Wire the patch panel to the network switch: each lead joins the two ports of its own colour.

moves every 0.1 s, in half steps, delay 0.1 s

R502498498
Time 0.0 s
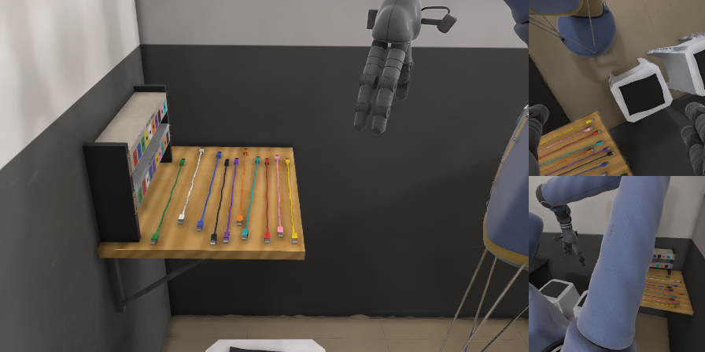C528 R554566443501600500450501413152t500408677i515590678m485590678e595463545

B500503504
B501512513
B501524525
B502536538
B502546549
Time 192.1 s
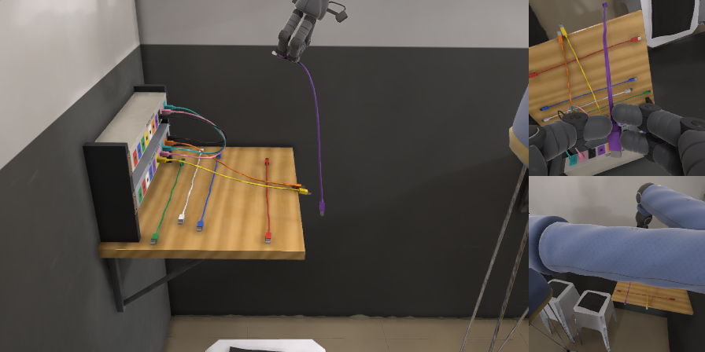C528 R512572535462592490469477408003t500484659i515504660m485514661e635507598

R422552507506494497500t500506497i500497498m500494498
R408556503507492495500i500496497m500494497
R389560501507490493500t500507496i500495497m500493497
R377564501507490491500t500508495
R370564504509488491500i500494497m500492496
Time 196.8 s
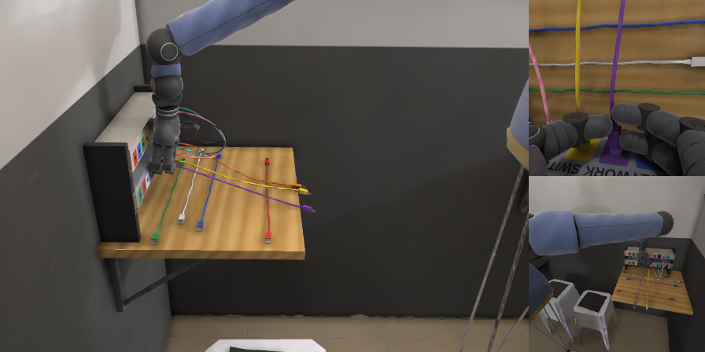C528 R430650545488598518489517402002t500484660i515504660m485514661e534518559

hold
hold
hold
hold
R498496496502496500500
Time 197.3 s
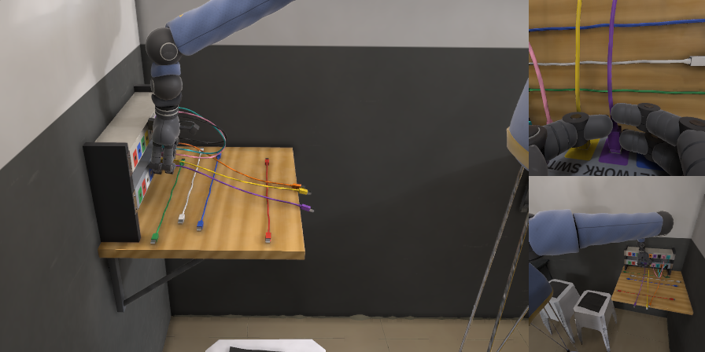C528 R430650545488598518489517402002t500484660i515503660m485514661e534518559

R494496497502492502500t500514491i500491494m500488493
R488496497502492504500t500520487i500486491m500483490
R484496498500492504500t500521486i500485490m500482490
R477498497501494506500
R473498497501496508500
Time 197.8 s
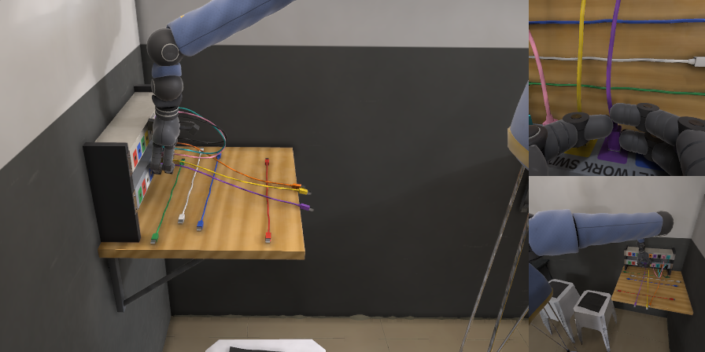C528 R429650545485597519495518402001t500484660i515502660m485514661e534518559

R475496495501502508500
R477494495499508504500m500482490
R483492492498512498500
R491492491499512494500
R497492492499502494500
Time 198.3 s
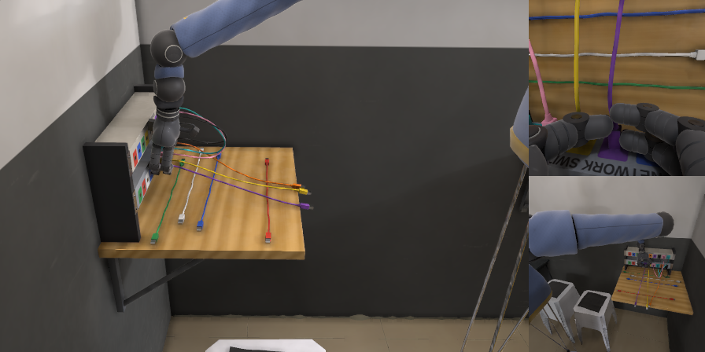C528 R428650545484597520489518402001t500484660i515502660m485514661e534519558

R503492496499494494500
R506492497499492494500
R507492495t500521485i500486490
R505492495m500482489
hold
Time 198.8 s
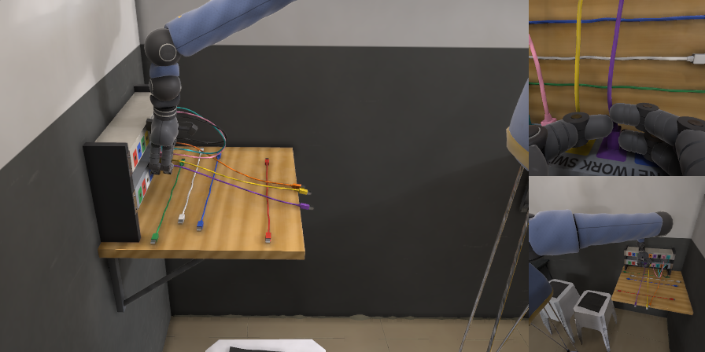C528 R429650545487597519492518402001t500484660i515502660m485513661e534518559

hold
hold
Rt500522485
hold
R501494496
R500494496
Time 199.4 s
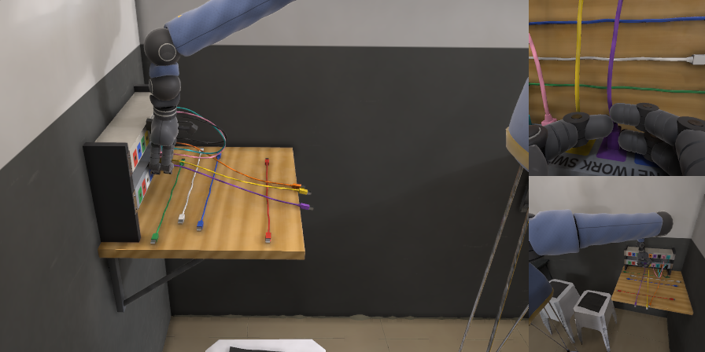C528 R429650545487597519492518402000t500484660i515502660m485513661e534518558

Rt500516489i500492493m500487492
Rt500504494i500507497m500499496
Rt500494499i500517499m500507498
Rt500491500i500518500m500509499
Rt500491501i500516501m500510501
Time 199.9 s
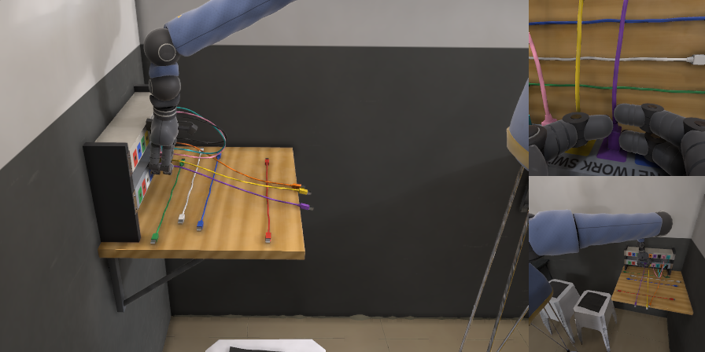C528 R429650545487597519493518402009t500482659i515512659m485515659e533518558

R502496498500500498500t500495500i500507501m500505501
Rt500499499
Rt500501499i500499500
Rm500499500
hold
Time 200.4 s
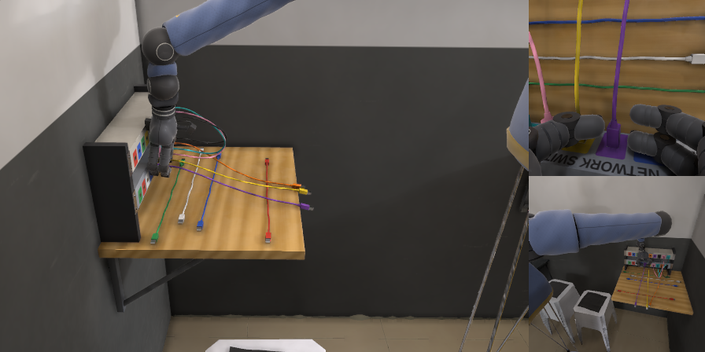C528 R428650545488598519493518402023t500476658i515522660m485522660e533518558

hold
R510476497500498500500
R522456497500492500500e514476516
R542442497498470498500
R562440496496448497500
R574450495493430493500
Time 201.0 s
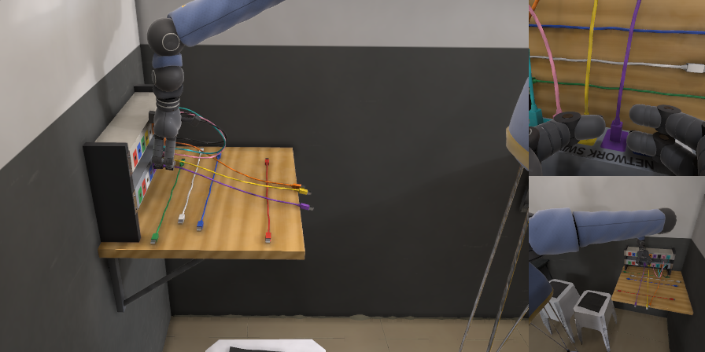C528 R435641544486598516508517402022t500477658i515522660m485521660e542511567

R578460493493418491500
R578466493495412489500e562474545
R577468491497410488500e555470536
R575468489499410488500
R577470489501410488500
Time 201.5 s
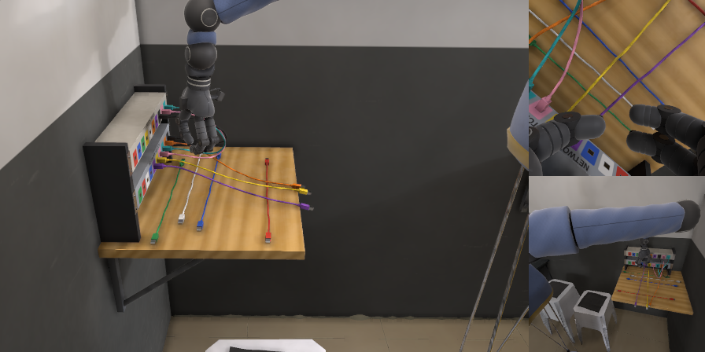C528 R455631542487599502575511435022t500477658i515522660m485521660e560503579

R581476490503410488500
R583482490503412490500e539484519
R585494490505412491500e539488519
R587502489507410495500e541494519
R591514487508410497500
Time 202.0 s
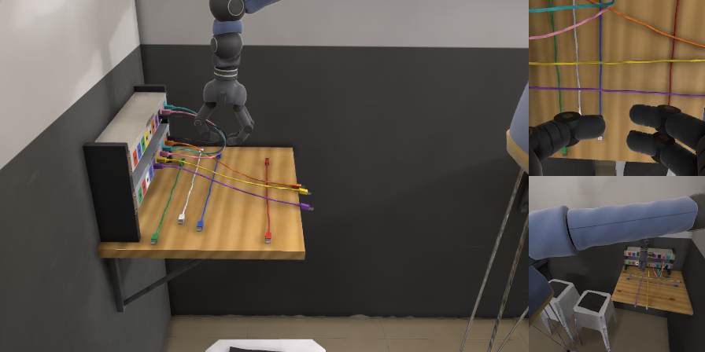C528 R476628540495600499599505511022t500477658i515522660m485521660e572499585

R597530486508412501500
R599544488506414503500
R599556488505416507500
R597568488501422510500e582528528
R596574490497428510500
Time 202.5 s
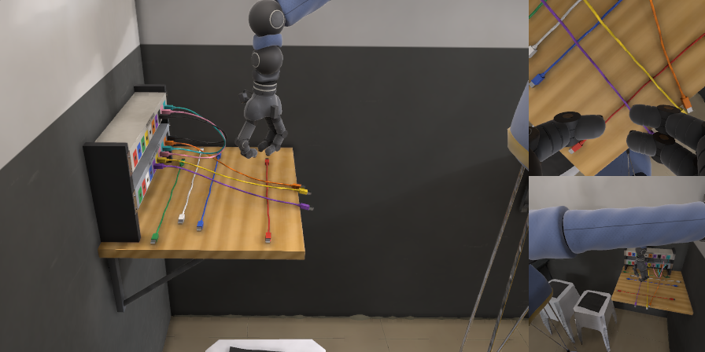C528 R502639537491600500560506579022t500477658i515522660m485521660e591504592

R591574489495432511500
R586576492495436509500
R567572492497448506500
R546568494497464504500
R526558497497480504500
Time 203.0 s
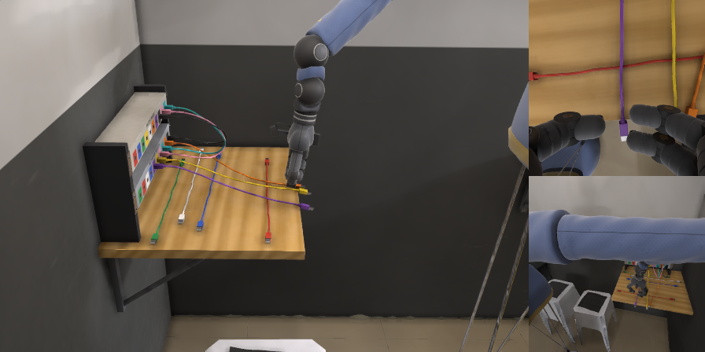C528 R522660535486599490508511599022t500477658i515522660m485521660e605511595

R512544499
R506522499
R502506500500500500500
hold
hold
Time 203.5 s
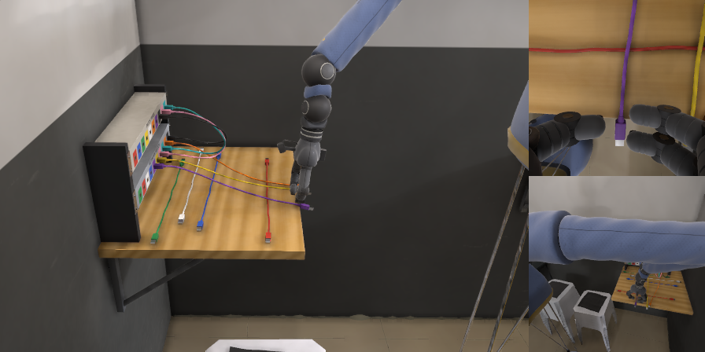C528 R524668535485598488502512599022t500477658i515522660m485521660e603512595

R504506498497502508500e529512505
R504516498492504517500
R508524501492504519500
R504524501494504515500
R502524502497502508500e510512501
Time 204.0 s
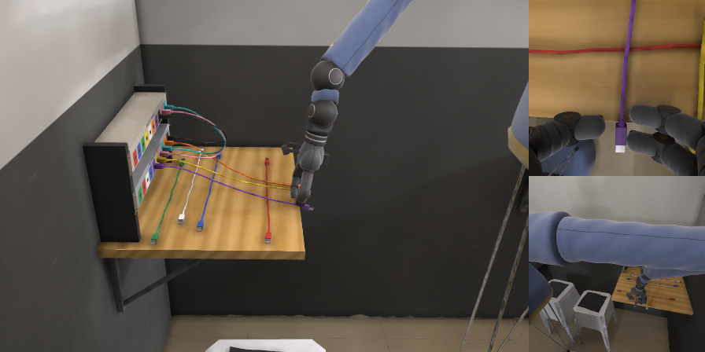C528 R525672535476596484503517599022t500477658i515522660m485521660e610515596

R502522500e504518500
R502514498e496512499
R502504498
R502500498498500502500t500505500i500497502m500495500
hold
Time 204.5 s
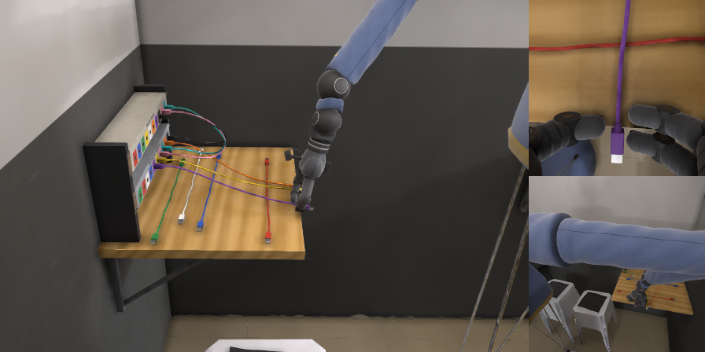C528 R524676535473595484503518598022t500477658i515521658m485521660e610517596

Rm500495500
R501500496t500503500i500497501m500495500
Rt500503500i500496501m500495500
Rt500503500m500499500
Rt500498500i500496501m500501500
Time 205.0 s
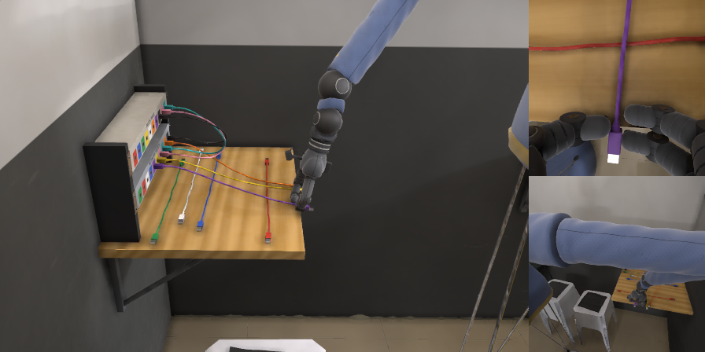C528 R525676535472595483503518598010t500483658i515515659m485515660e610517596

Ri500496501
Ri500496501
Ri500496501
Ri500496501
Ri500496501
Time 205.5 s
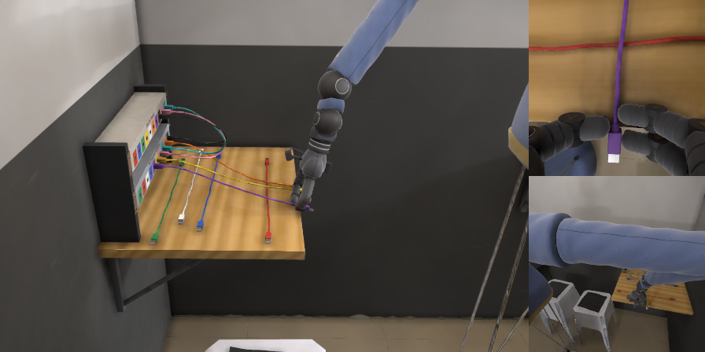C528 R525676535472595483503519598009t500481658i515509659m485516660e610517596

Ri500496501
Ri500495501
Rt500503500i500499499m500497499
Rt500506499i500498498m500495498
Rt500508497i500497497m500493497
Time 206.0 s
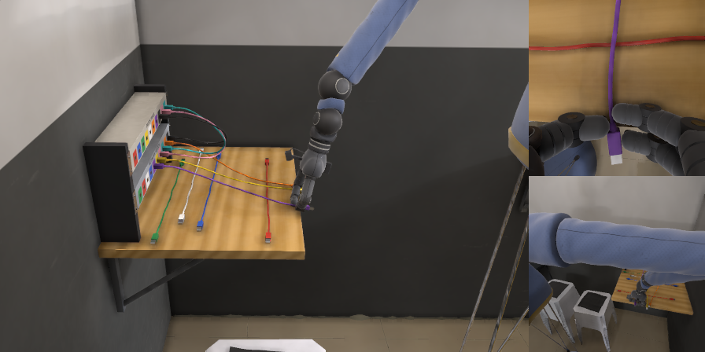C528 R525676535472595483503519598006t500481658i515505660m485515660e610517596

hold
Rt500506498i500496498
hold
hold
R494478499502504500500t500506498i500496498
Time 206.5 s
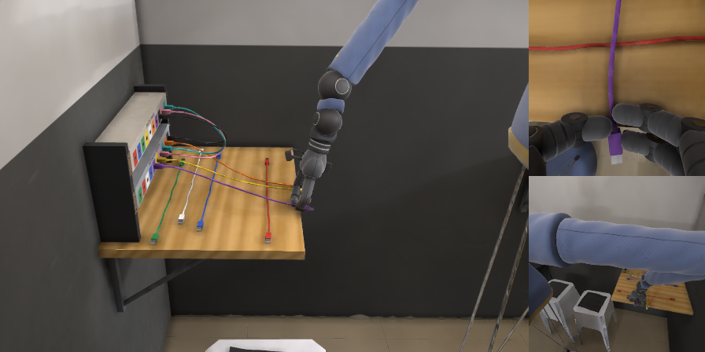C528 R525676535473595483503519598003t500484657i515505659m485515660e610517596

R488458499502508500500
R482442498500512500500
R480434498500516498500t500503499i500498499m500495498
R470426502501528496500m500496499
R462422505501540494500m500495498
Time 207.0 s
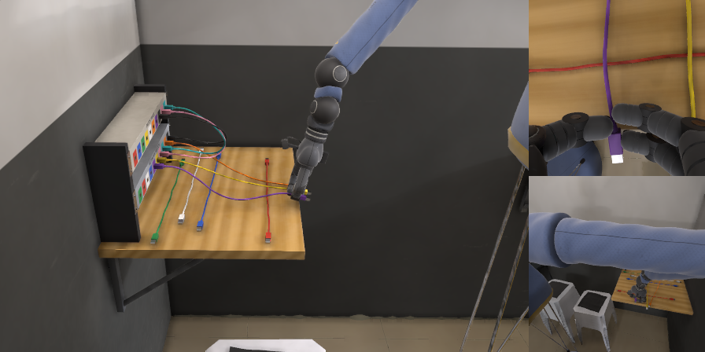C528 R520664535472595486514518597003t500484658i515504660m485515660e615514597

R455422508501550492500i500497499
R451424510499558488500t500505498i500496498m500494497
R449424512499564488500m500493497
R451426512498564486500t500506497i500495497e443488493
R451428512497564488500t500507497e438482489
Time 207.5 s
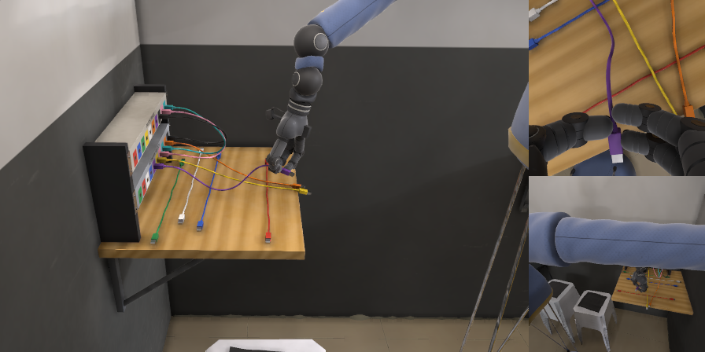C528 R508644539477597498561516578002t500484658i515504660m485514661e606511596

R449430512495564489500m500493497
R449434514495564489500
R450440516495564489500
R448446518495566491500m500492496
R446452517495566493500
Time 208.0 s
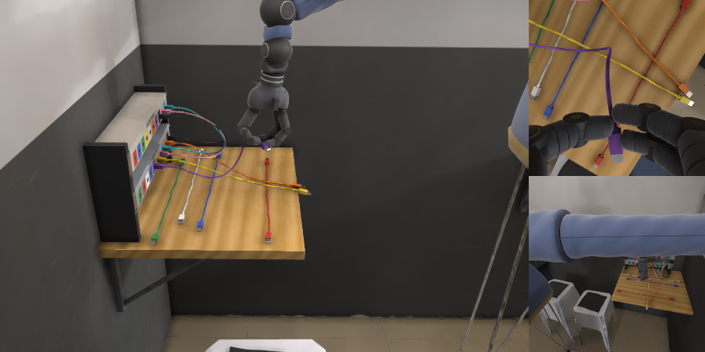C528 R496629543487599503593511536002t500485658i515504660m485515661e595508593

R444458519495564493500
R444462521493564495500
R442468521493566495500e447486482
R444476523495566495500
R440480523496564497500
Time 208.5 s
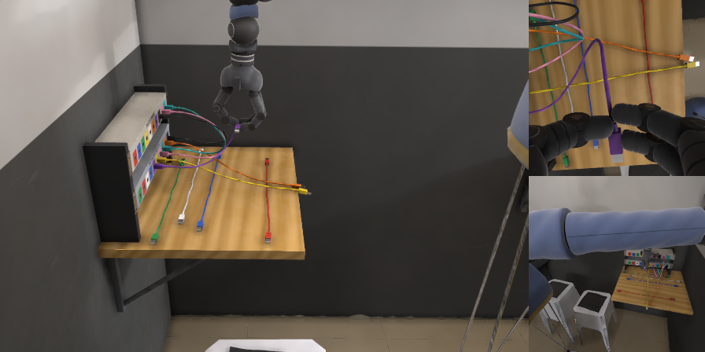C528 R481619549495600501597505475002t500485658i515504660m485515661e581505589

R441488525496564497500
R441492527496564497500e444486473
R441494525494566497500e442482471
R439494526494566499500
R439498528494564499500e446494470
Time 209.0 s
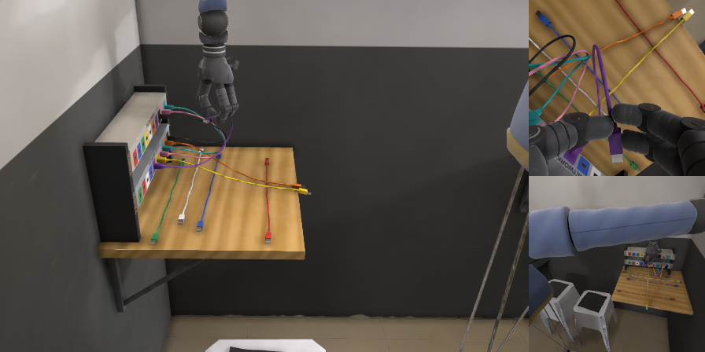C528 R463617557500600496560497420002t500485658i515504660m485515661e564502581

R439498530494564499500e446496470
R439498528494564501500e452508474
R440506523494556503500
R442512519496546502500
R447514513498528502500
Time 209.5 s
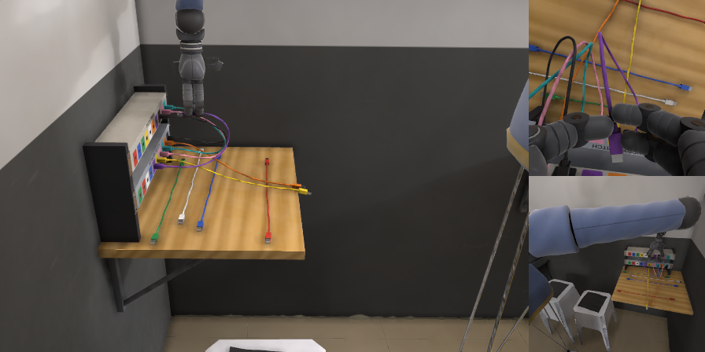C528 R445618565497599490509490401002t500485658i515504660m485514661e552504574

R454518506500514502500
R462518501500504502500
R471516497500498502500t500505498i500496498m500493497
R486508498
Rt500503499i500498499m500495498
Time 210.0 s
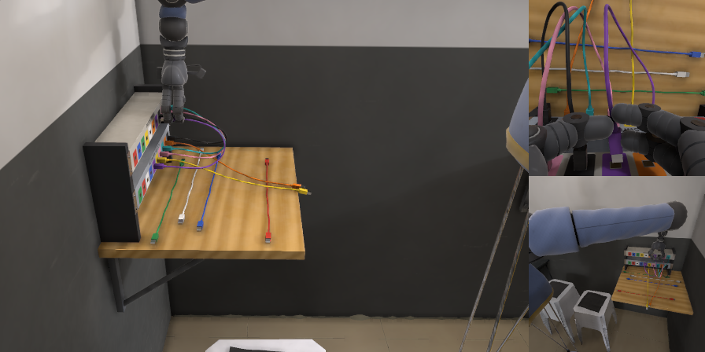C528 R434624567496599489500489401002t500485658i515504660m485515661e543507567

Rt500504498i500497498
Rm500494497
Rt500505498i500496498m500493497
R502498498504500500500m500494497
R498498498514502500500m500493497
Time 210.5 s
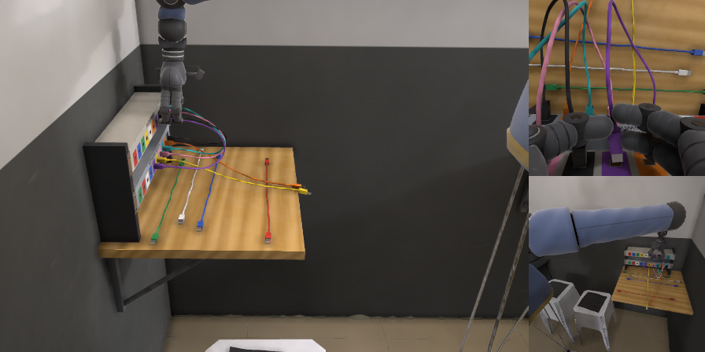C528 R434624567496599489500489401002t500485658i515504660m485515661e543507568

R496498497520502500500t500506497i500495497
R493496495516502500500t500507497m500492496
R494496497t500507496
R498498498502502500500t500505498i500496498m500493497
R500498498502504500500t500503499i500498499m500495498
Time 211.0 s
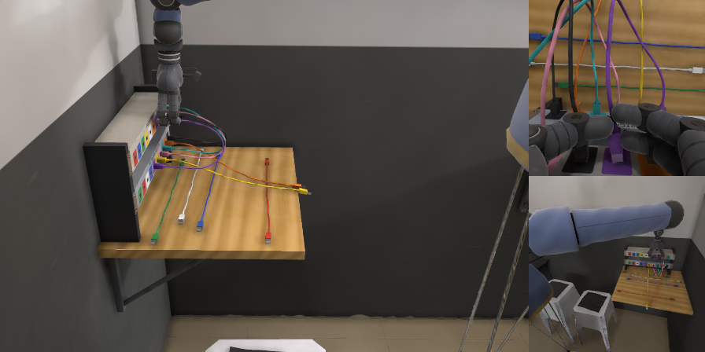C528 R432624567496600501498501400002t500485658i515504660m485515661e541507566

R497496494502510500500
R497496490504516500500
R495496489504514500500t500504498i500497498m500494497
R495496491504510501500
R495494495502506502500t500506497i500496498m500493497
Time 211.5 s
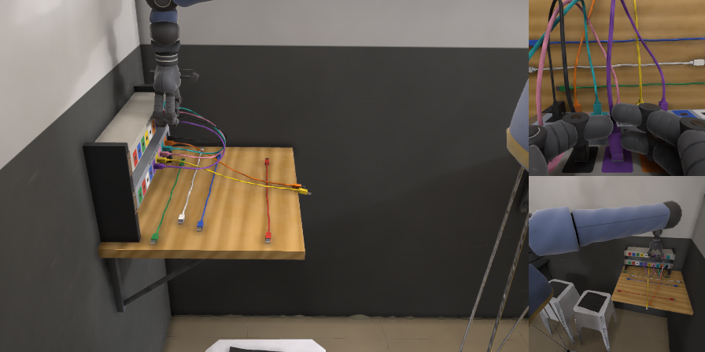C528 R431624566496600504488503401002t500484659i515504660m485515661e539507564

Ri500495497m500493496
Rt500507496m500492496
R501496496t500508496i500495497
R500496496500498500500t500510495i500493496m500490495
R498494496502494500500t500515491i500488493m500485492
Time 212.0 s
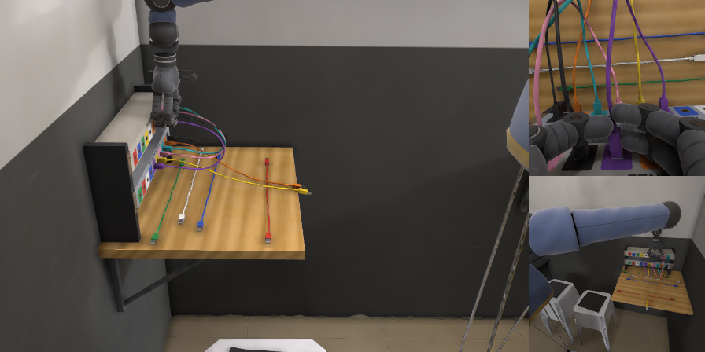C528 R430625566496600504486504401002t500485659i515503660m485514661e539507564

R492494497504490501500t500519488i500486490m500482490e480498486
R485496496502486504500e484498486
R479496494501488506500t500519488i500486491
R473498495501492510500
R469498496501498512500m500482490
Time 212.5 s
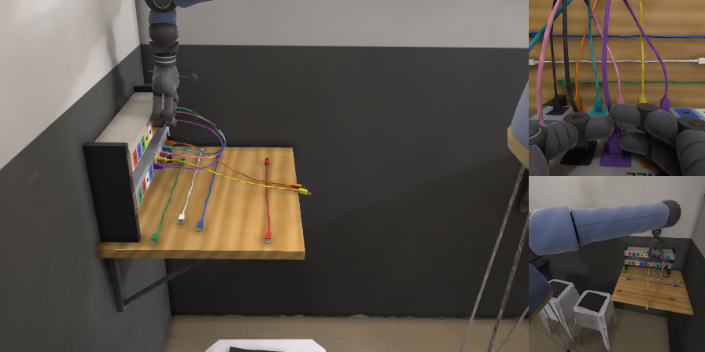C528 R429625566494600506494505400000t500486658i515502660m485513661e539506564

R467496494499502508500
R469496494499506504500
R477494491498512498500
R487494490497512494500
R493492491499498494500
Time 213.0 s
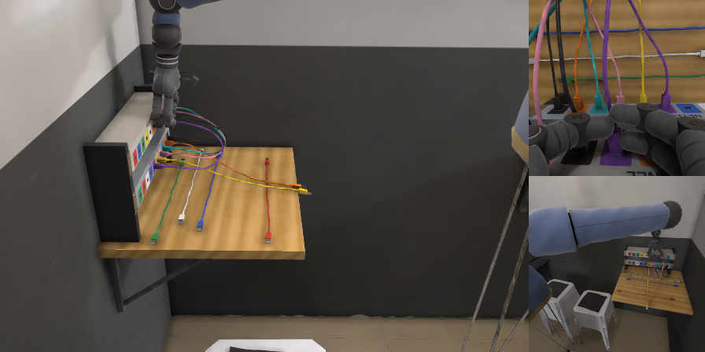C528 R429625566492599507486506401000t500486659i515502660m485513661e538507563

R499492494500488496500
R501492496500488496500
R503492496
R503492494500496498500
hold
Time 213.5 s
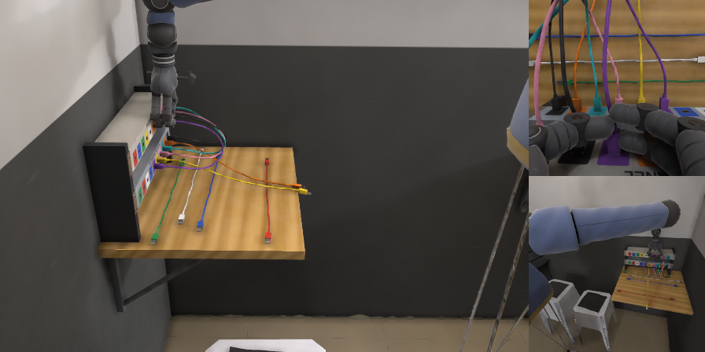C528 R429625566495600506492506400000t500486659i515502660m485512661e538506563

hold
R499494494
R497494494
Rt500513491i500494494m500489493
Rt500501498i500508499m500501497
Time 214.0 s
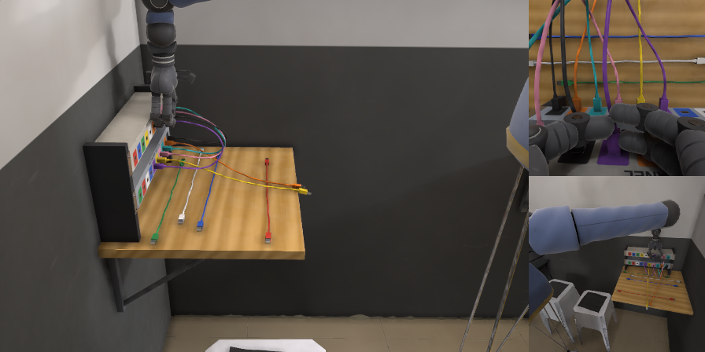C528 R429624566496600506492506400000t500486659i515502660m485512661e537506562

Rt500492501i500518500m500508499
Rt500490502i500519501m500509499
Rt500490501i500516501m500509500
Rt500493500i500507500m500504500
Ri500501500
